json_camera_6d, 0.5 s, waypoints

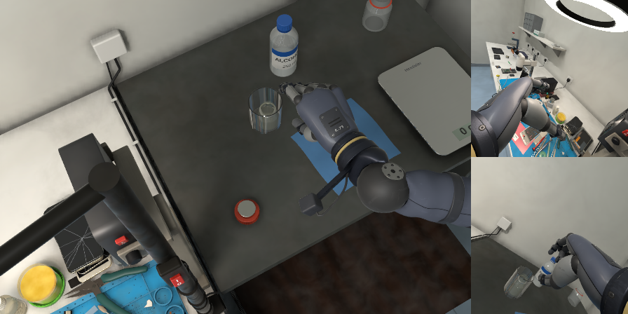R 95 -85 835, -30 -24 92, -40 -85 -35, 32, tips 15 15 125, 15 79 126, 6 44 74, -10 40 66, -22 40 59. L -176 285 442, -23 -50 84, 97 -18 16, 96, tips 15 12 123, 21 -106 124, 4 -106 125, -13 -107 122, -28 -104 102. Camera 1641, -7 -43 -90
{"right": {"position": [0.095, -0.085, 0.835], "rotation": [-0.865, 0.475, -0.162, -0.400, -0.847, -0.350], "gripper": 0.032, "thumb": [0.015, 0.015, 0.125], "index": [0.015, 0.079, 0.126], "middle": [0.006, 0.044, 0.074], "ring": [-0.010, 0.040, 0.066], "little": [-0.022, 0.040, 0.059]}, "left": {"position": [-0.176, 0.285, 0.442], "rotation": [-0.072, -0.848, -0.525, 0.972, -0.179, 0.155], "gripper": 0.096, "thumb": [0.015, 0.012, 0.123], "index": [0.021, -0.106, 0.124], "middle": [0.004, -0.106, 0.125], "ring": [-0.013, -0.107, 0.122], "little": [-0.028, -0.104, 0.102]}}

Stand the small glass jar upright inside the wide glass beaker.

{"done": true}
